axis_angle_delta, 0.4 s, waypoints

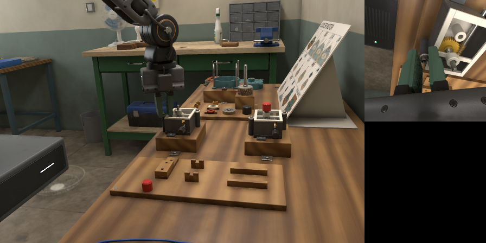R 378 327 91, 0 0 -100, 89 45 0, 13. Base. Camera 621 -396 308, -25 92 -31, 97 25 -5

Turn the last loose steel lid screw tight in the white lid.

position: 0.0 0.0 0.0; rotation: 0.00 0.01 1.00 56.8
base: 0.0 0.0 0.0
